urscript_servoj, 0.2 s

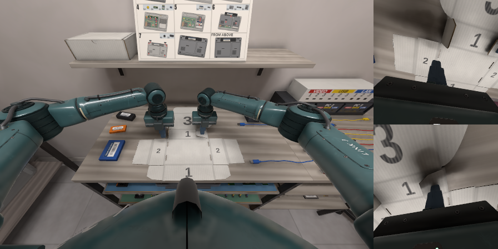R joints 76 17 -89 68 78 -82 51, 543 -80 829, 0 0 -100, 2 -100 0, 0. L joints 79 30 -87 93 81 -88 64, 477 107 883, 0 -1 -100, 2 -100 1, 0. Torso joints 383. Base. Head 0 45. Camera 111 0 1313, 71 0 -71, 0 -100 0
servoj([1.3223, 0.2970, -1.5566, 1.1861, 1.3697, -1.4268, 0.8847]) # right
rq_move(255) # right
servoj([1.3786, 0.5227, -1.5213, 1.6230, 1.4091, -1.5274, 1.1154]) # left
rq_move(255) # left
set_torso([0.383])
set_base([0.000, 0.000, 0.0000])
set_head([0.0013, 0.7846])

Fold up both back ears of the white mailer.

servoj([1.3883, 0.3401, -1.5288, 1.2964, 1.4068, -1.5041, 0.9401]) # right
servoj([1.3319, 0.6549, -1.5408, 1.8193, 1.3625, -1.5080, 1.1845]) # left
set_base([0.000, 0.000, -0.0001])
set_head([0.0026, 0.7844])
